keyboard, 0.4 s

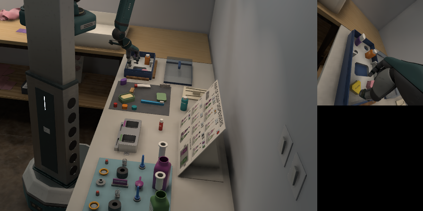R -63 948 2089, 14 98 -11, 67 -1 74, 27, tips 15 17 125, 15 76 126, 6 43 74. Base. Camera 1026, 5 51 86, 100 -10 0

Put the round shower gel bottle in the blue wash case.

> d46 r21 s58 i1 e13 j1 z5 thumb -1 -4 0 index -1 3 0
